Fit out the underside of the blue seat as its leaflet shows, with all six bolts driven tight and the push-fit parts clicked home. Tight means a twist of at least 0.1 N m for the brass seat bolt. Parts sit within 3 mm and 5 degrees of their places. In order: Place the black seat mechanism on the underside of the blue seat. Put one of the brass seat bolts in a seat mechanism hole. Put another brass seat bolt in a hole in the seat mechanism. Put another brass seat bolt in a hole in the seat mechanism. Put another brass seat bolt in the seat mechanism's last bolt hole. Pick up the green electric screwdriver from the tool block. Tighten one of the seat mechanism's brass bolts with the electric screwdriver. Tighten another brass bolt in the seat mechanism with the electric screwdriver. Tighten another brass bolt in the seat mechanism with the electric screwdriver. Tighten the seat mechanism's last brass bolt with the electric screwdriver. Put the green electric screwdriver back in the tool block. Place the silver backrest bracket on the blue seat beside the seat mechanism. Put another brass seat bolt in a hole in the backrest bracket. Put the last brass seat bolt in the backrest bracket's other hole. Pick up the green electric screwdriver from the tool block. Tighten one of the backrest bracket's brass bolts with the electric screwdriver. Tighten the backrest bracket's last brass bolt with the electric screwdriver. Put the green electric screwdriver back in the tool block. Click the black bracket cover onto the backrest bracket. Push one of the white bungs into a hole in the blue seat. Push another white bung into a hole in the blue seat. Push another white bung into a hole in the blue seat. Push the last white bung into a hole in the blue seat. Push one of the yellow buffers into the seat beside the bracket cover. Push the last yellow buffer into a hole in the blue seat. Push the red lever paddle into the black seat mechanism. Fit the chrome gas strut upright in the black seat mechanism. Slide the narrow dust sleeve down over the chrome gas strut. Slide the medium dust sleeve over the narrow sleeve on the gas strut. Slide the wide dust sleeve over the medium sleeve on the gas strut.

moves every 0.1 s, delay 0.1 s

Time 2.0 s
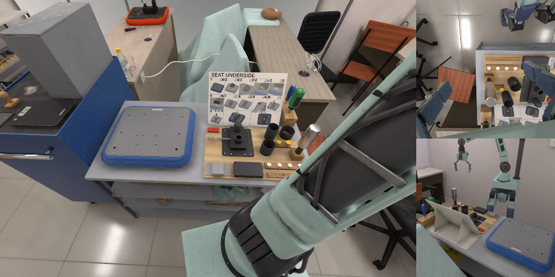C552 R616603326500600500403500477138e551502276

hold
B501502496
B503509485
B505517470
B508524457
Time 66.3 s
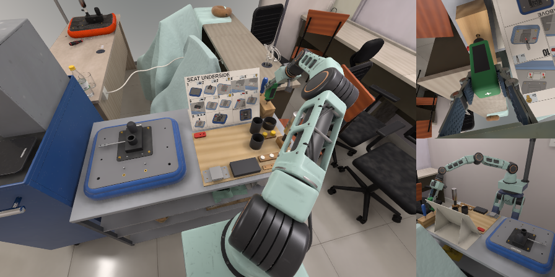C552 R589645455486582555403500477041e574566335

R500491500
R500482500
R500474500
R500472500
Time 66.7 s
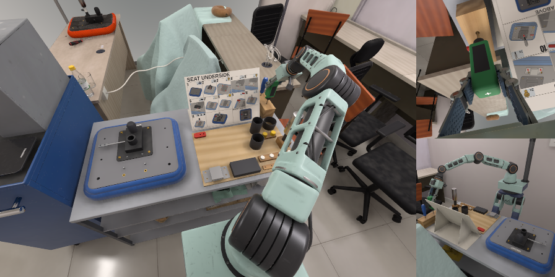C552 R588639455486582555403500477041e574563334

R500474500
R500475500
R500477500
R499481500
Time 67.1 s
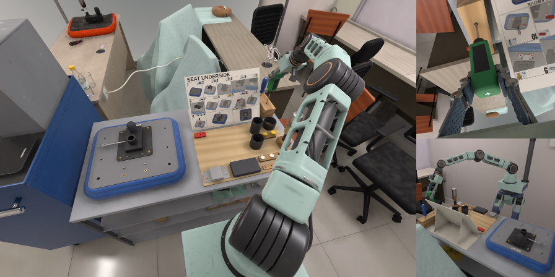C552 R588629455486582555403500476041e573559333

R500488500
hold
hold
hold
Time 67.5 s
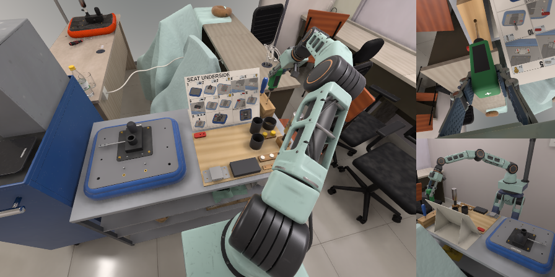C552 R588626455486582555403500476041e572558333

R490495491e505483490
R479491481
R469490470
R463494464499499500500
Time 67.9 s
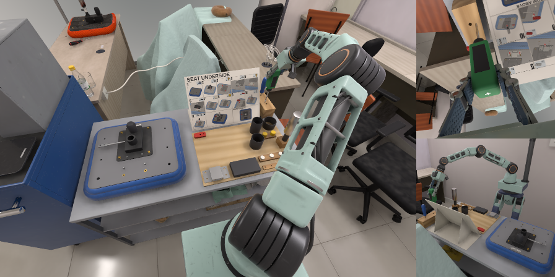C552 R581624449487582556403500477041e573545325

R460497461
R459497461498498500500
R460498462499493501500
R459500462499488501500
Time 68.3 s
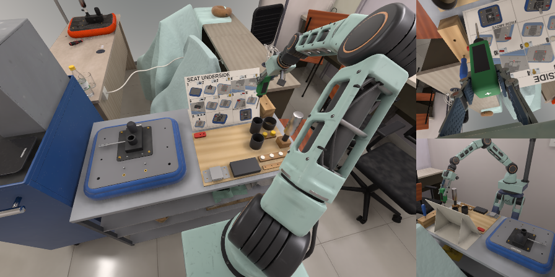C552 R563623432485582555404500473041e570528313

R460499462499487500500
R458499463499486500500
R458499464499486501500
R458499464499486501500
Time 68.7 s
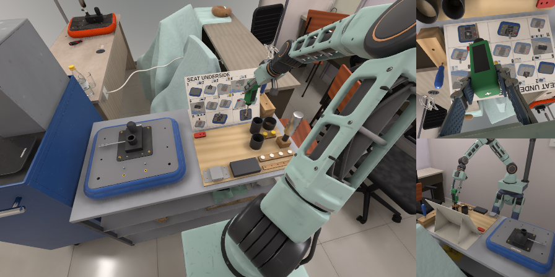C552 R546623416474582551411501455041e570521304

R457499466499486500500
R454499467499486500500
R453499469499486501500
R453499470500486501500
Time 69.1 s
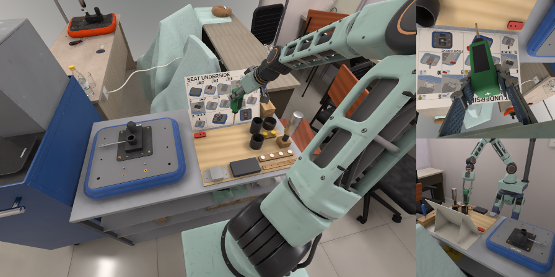C552 R527623401465582545422500438041e569517298

R453499472500487501500
R452499473499487500500
R451499475499486500500
R450499476500486501500
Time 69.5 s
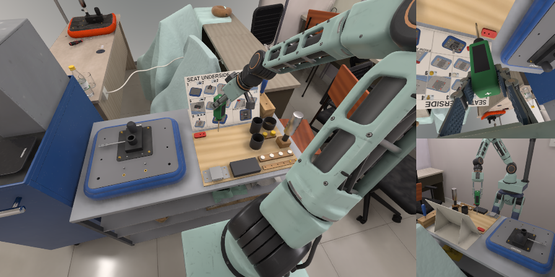C552 R506622389457582537435500424041e566515297

R449499477500487501500
R450499479500487500500
R449498481500487500500
R449498482500487501500
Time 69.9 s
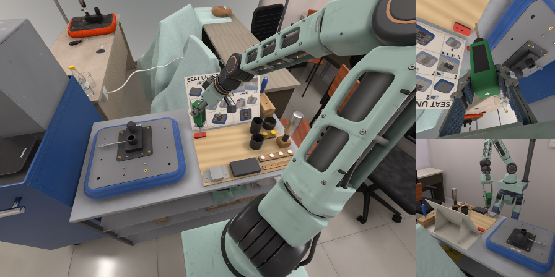C552 R484622380450582528451500413041e561515301

R448499483500487501500
R449499485500487500500
R448499485500487500500
R448499485500487501500
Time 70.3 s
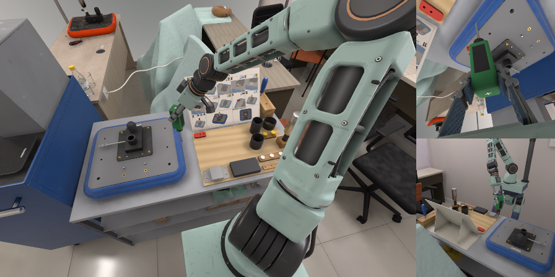C552 R461622373446582517470500405041e552516310

R447499484500487501500
R449500485500487500500
R451501485500488500500
R455502487501489501500
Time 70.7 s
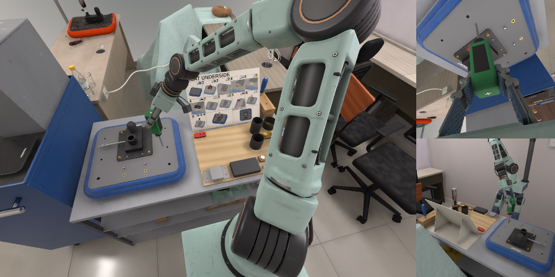C552 R439623366444582506489499401041e541521319

R465504490501491501500
R478505493500494501500
R490503496
hold
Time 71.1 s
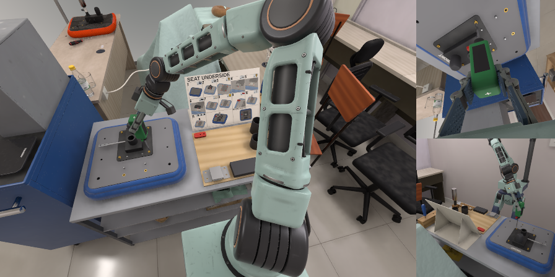C552 R428625363442582501498499400041e535525324

hold
hold
hold
R500501500
R500504500
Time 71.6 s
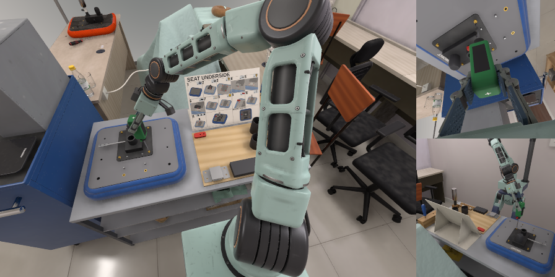C552 R428625363442582501498500400041e535525325

R500506500
R501505500
R501504500
R501506500
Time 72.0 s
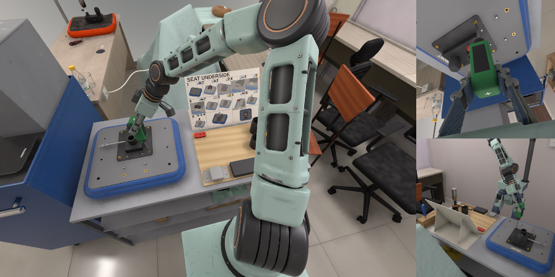C552 R428627363442582501498500400041e535526326

hold
R500506500
hold
hold
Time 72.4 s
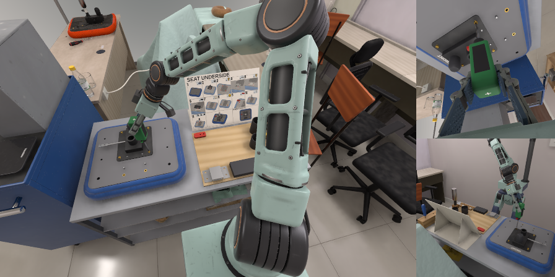C552 R428627363442582501498500400041e534526326

R500505500
hold
hold
hold
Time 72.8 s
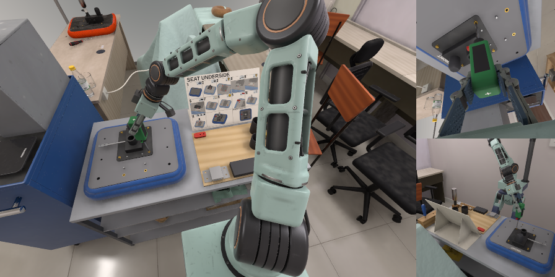C552 R428627363442582501498500400041e534526326

hold
R501505500
hold
hold
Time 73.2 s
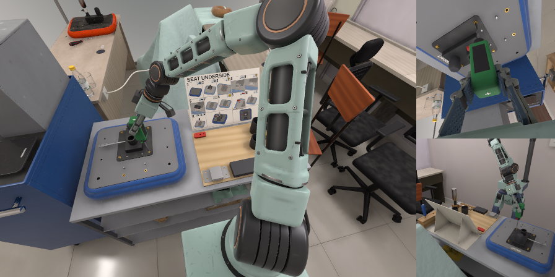C552 R428627363442581501498500400041e535526326

R500505500
hold
R500506500
hold
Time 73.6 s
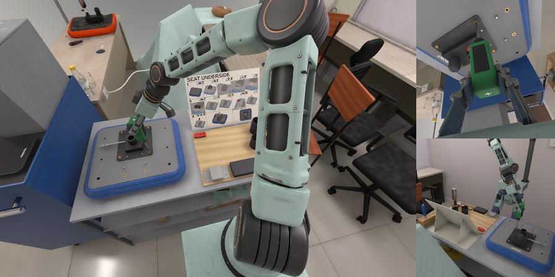C552 R428628363442581501498500400041e535526326

R501504500
hold
R501505500500501499500
hold
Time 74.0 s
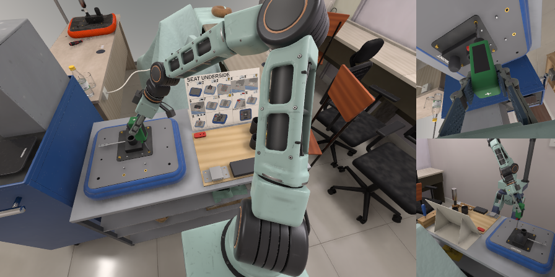C552 R428628363442581501498500400041e534526326

hold
R501505500
hold
R501506500
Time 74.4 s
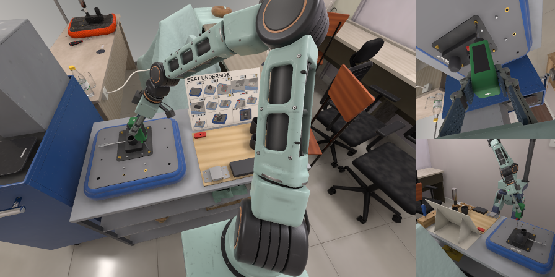C552 R427628363442581501497500400041e534526326

hold
hold
hold
hold
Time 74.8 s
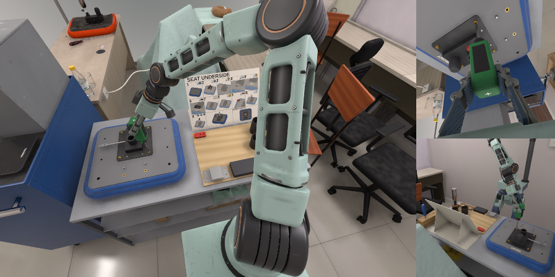C552 R427628363442581501497500400041e534526326

hold
hold
hold
hold
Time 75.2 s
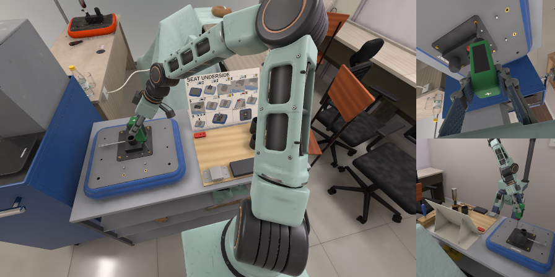C552 R427628363442581501497500400041e534526326

R501505500
hold
R501506500
hold
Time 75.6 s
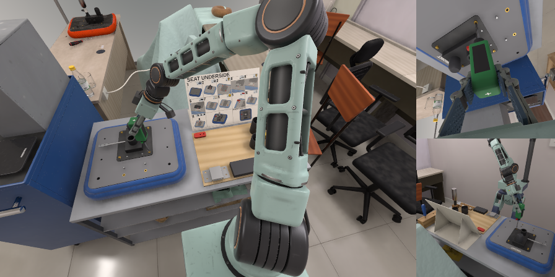C552 R427628363442581501497500400041e534526326

hold
hold
hold
hold
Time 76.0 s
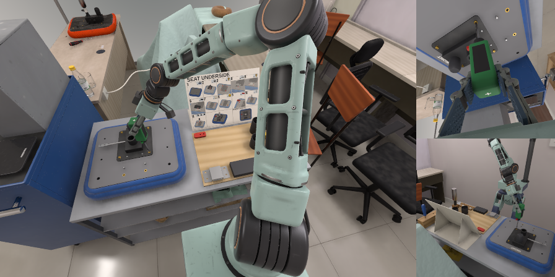C552 R427629363442581501497500400041e534526326

hold
hold
hold
hold
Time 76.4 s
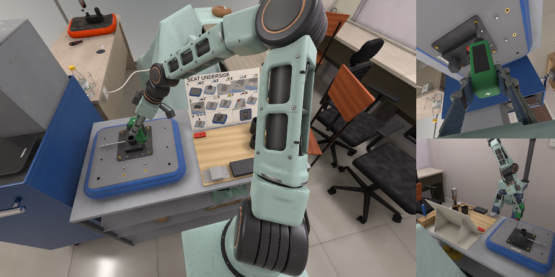C552 R427629363442581501498500400041e534526326

hold
hold
hold
R501506501
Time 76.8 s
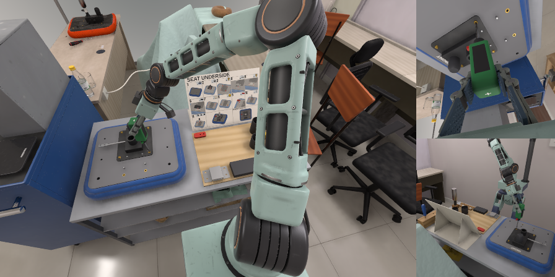C552 R427629363442582501499500400041e534526327

hold
hold
hold
R502503500500501499500
R502501500500499499500
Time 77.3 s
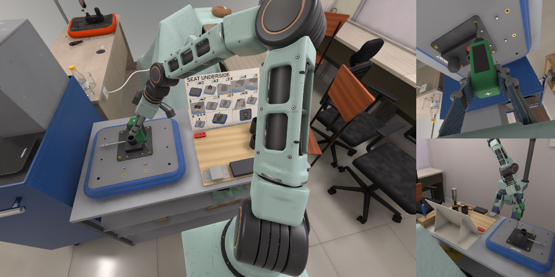C552 R428629363442581500500500400041e535527327

R502498500500498499500
R501495500500498499500
R501488500
R500483500
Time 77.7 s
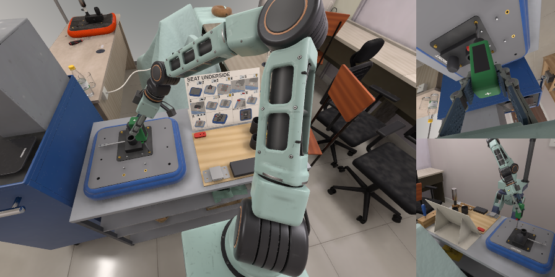C552 R428627363442582499502500400041e536526326

R500489500
R500496500
hold
hold
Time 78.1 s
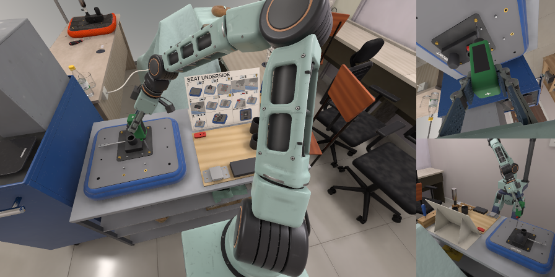C552 R428624363443582499502500400041e536525325

R497495511500502500500
R494491524500505500500
R491493536500508500500
R490496544500510501500
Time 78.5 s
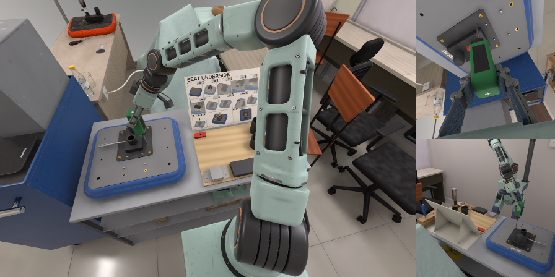C552 R425622372443582502496500400041e532526327

R489499549500511501500
R489501548501511500500
R489502545501510500500
R490503540501509501500
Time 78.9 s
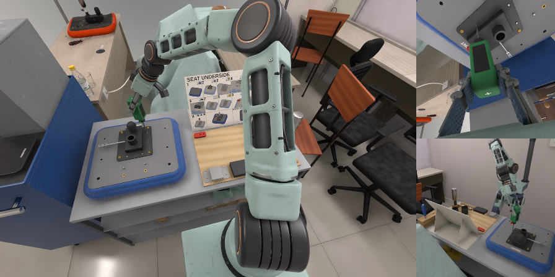C552 R421622390444582509482499402041e526531331

R493506531501507501500
R496507520501505500500
R498504509501503500500
hold
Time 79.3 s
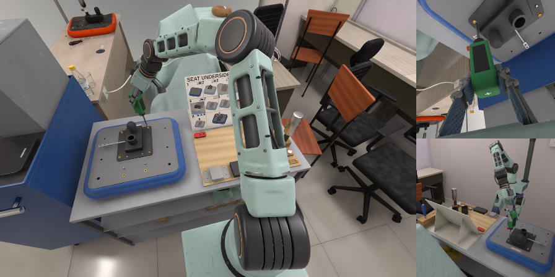C552 R418625402444582515473499404041e518538335

hold
hold
R500500500
R501502500
R501504500
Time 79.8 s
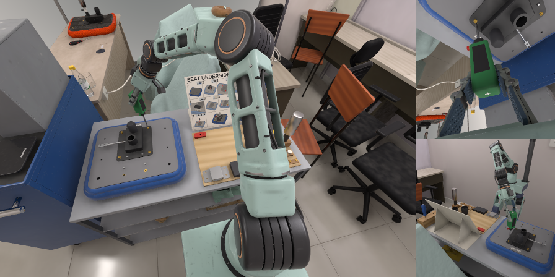C552 R418625402444582515473500404041e518538336

R501505500
R501506500
R501506499
R501507500
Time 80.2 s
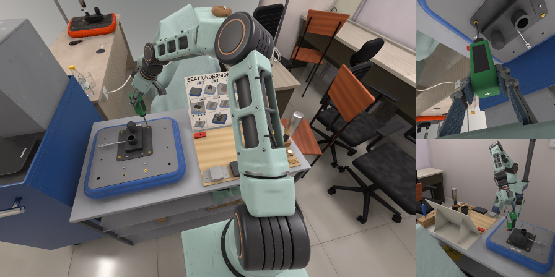C552 R418627402444581515473500404041e518539336

hold
R500508500
hold
hold
